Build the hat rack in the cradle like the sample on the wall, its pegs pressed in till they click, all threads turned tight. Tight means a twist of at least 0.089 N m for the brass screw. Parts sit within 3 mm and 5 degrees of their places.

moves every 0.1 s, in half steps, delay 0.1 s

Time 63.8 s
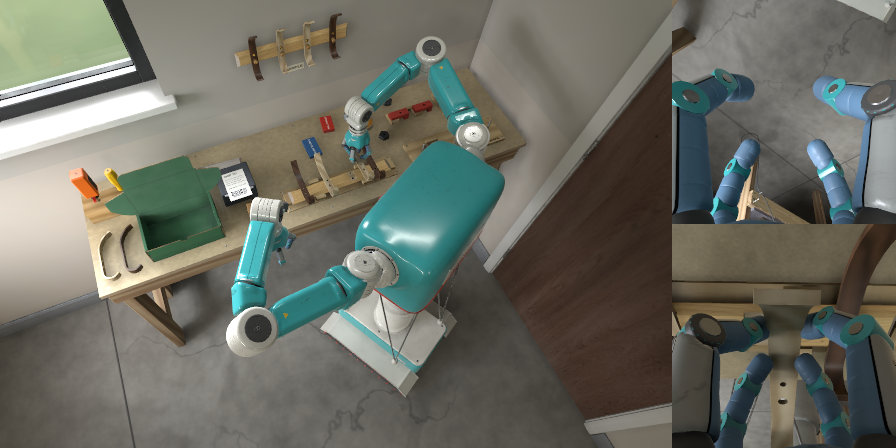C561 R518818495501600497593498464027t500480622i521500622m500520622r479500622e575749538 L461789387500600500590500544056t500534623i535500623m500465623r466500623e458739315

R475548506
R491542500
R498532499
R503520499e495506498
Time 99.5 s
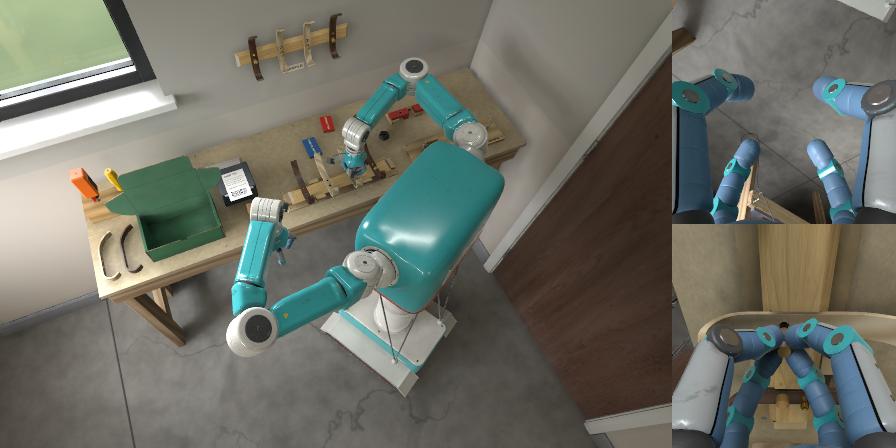C561 R518825482500600500537500593008t500490622i510500622m500511622r489500622e566766536 L461789387500600500590500544056t500534623i535500623m500465623r466500623e458739315

hold
R501500498
hold
hold
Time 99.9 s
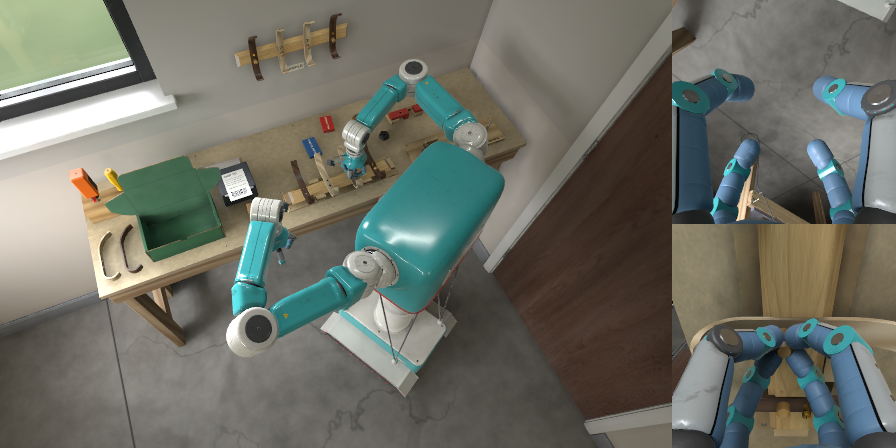C561 R518827482500600500537500593008t500490622i510500622m500511622r489500622e566767536 L461789387500600500590500544056t500534623i535500623m500465623r466500623e458739315

R501498498
R501500498
R503506499
R503514499
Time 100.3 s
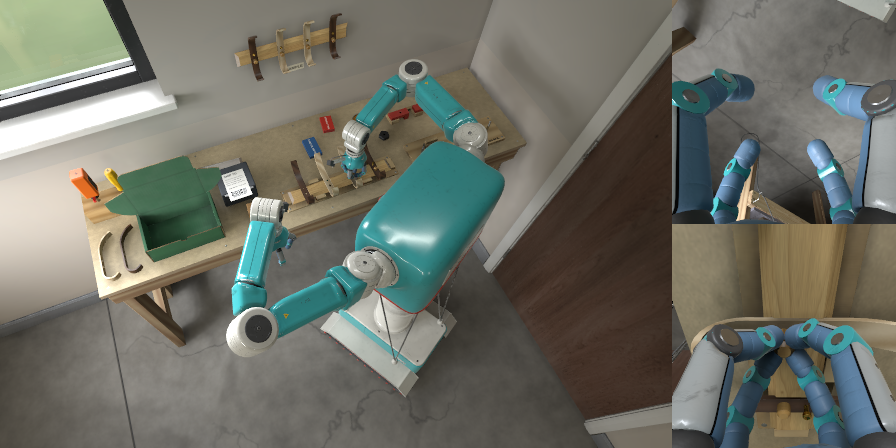C561 R518827482500600500537500593008t500490622i510500622m500511622r489500622e566768536 L461789387500600500590500544056t500534623i535500623m500465623r466500623e458739315

R501512498
R501506498
hold
hold
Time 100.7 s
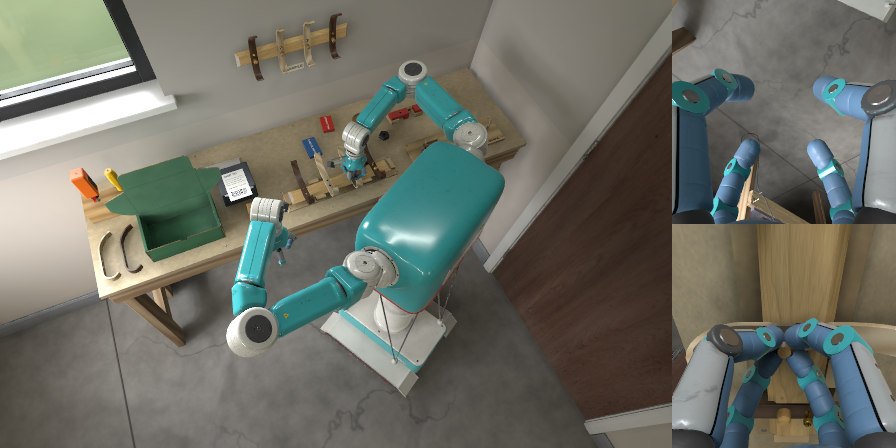C561 R518829482500600500537500593008t500490622i510500622m500511622r489500621e566769536 L461789387500600500590500544056t500534623i535500623m500465623r466500623e458739315

R503502499t500510494i487500493m500486492r512500493
R503500499t500500501i499500500m500499500r501500500
R501498498t500499500i501500500m500501500r499500500
Rt500498500i502500500m500502500r498500500
Rt500498499i502500499m500502499r498500499
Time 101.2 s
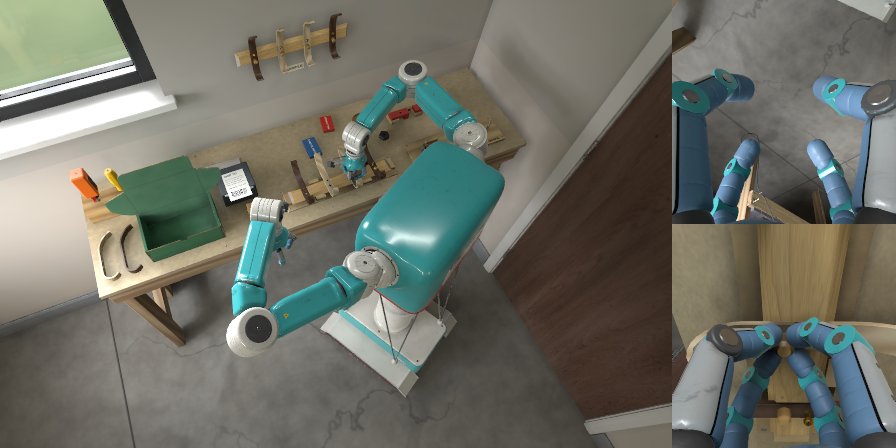C561 R518829482500600500537500593011t500489623i512500623m500513623r487500622e566768536 L461789387500600500590500544056t500534623i535500623m500465623r466500623e458739315

hold
Rr499500500
R502494501r501500500
R502482501t500499500
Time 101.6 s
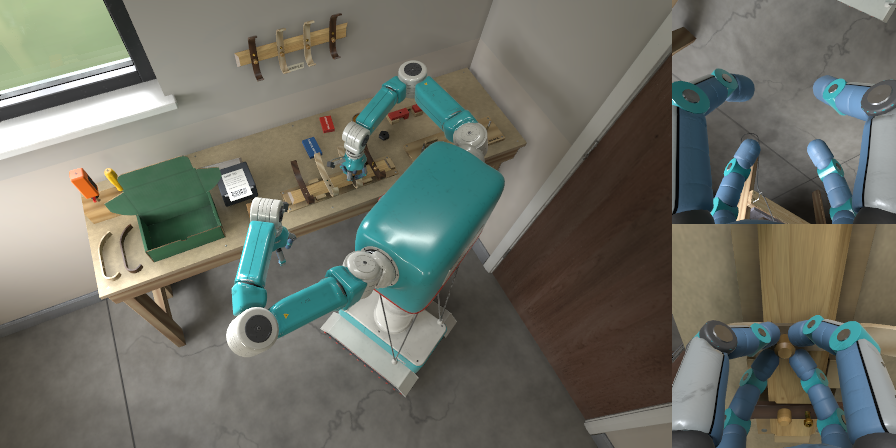C561 R518829481500600500537500593015t500487622i513500622m500515622r486500621e566769536 L461789387500600500590500544056t500534623i535500623m500465623r466500623e458739315

R502470501t500498501i502500501m500501501r500500501
R503476499t500498501r498500501
R501490498t500498501i502500501r498500501
hold
